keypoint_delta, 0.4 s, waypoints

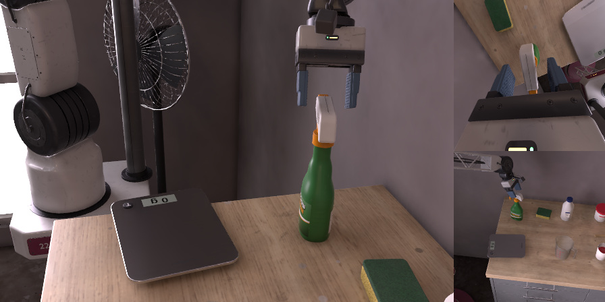R 151 265 689, -3 91 -41, -100 0 8, 60. Camera 498, 0 46 89, 100 -1 0

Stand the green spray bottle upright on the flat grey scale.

R500526488500501499500501500
